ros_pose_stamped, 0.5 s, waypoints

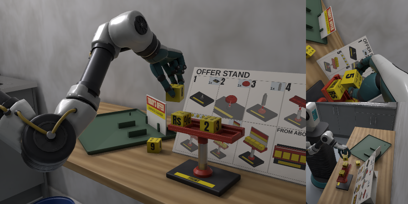R 538 -415 244, 27 -32 -91, 94 31 17, 36, tips 16 21 124, 24 71 125, 6 72 125, -10 42 56, -22 42 51. Base. Camera -141 -928 424, 73 64 -25, 65 -76 -4
pose: {position: {x: 0.5381, y: -0.4151, z: 0.2436}, orientation: {x: 0.584, y: 0.783, z: -0.050, w: 0.209}}
gripper: {position: 0.0356}
thumb: {thumb_x: 0.0159, thumb_y: 0.0206, thumb_z: 0.1244}
index: {index_x: 0.0237, index_y: 0.0707, index_z: 0.1252}
middle: {middle_x: 0.0064, middle_y: 0.0717, middle_z: 0.1250}
ring: {ring_x: -0.0100, ring_y: 0.0419, ring_z: 0.0561}
little: {little_x: -0.0218, little_y: 0.0420, little_z: 0.0509}
base: {forward: 0.0000, left: 0.0000, turn_left: 0.000}

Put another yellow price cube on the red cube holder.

pose: {position: {x: 0.5404, y: -0.4791, z: 0.2286}, orientation: {x: 0.696, y: 0.685, z: -0.082, w: 0.198}}
gripper: {position: 0.0214}
thumb: {thumb_x: 0.0159, thumb_y: 0.0356, thumb_z: 0.1214}
index: {index_x: 0.0228, index_y: 0.0633, index_z: 0.1235}
middle: {middle_x: 0.0062, middle_y: 0.0647, middle_z: 0.1230}
ring: {ring_x: -0.0100, ring_y: 0.0430, ring_z: 0.0561}
little: {little_x: -0.0211, little_y: 0.0411, little_z: 0.0515}
base: {forward: -0.0001, left: -0.0003, turn_left: -0.001}
